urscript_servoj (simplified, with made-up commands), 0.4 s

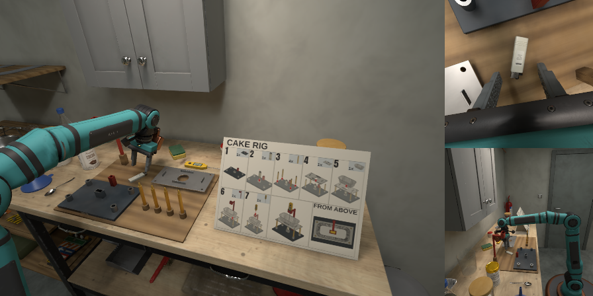R joints 14 5 94 13 91 -2, 664 -103 64, -12 27 -96, 25 94 23, 58. Base. Camera -114 -593 611, 86 14 -49, 14 -99 -5
servoj([0.2519, 0.0936, 1.6446, 0.2291, 1.5932, -0.0335])
rq_move(120)
set_base([0.000, 0.000, 0.0000])

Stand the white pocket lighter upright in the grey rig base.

servoj([0.2296, 0.1382, 1.5907, 0.1708, 1.6934, 0.3268])
rq_move(138)
set_base([0.000, 0.000, 0.0001])
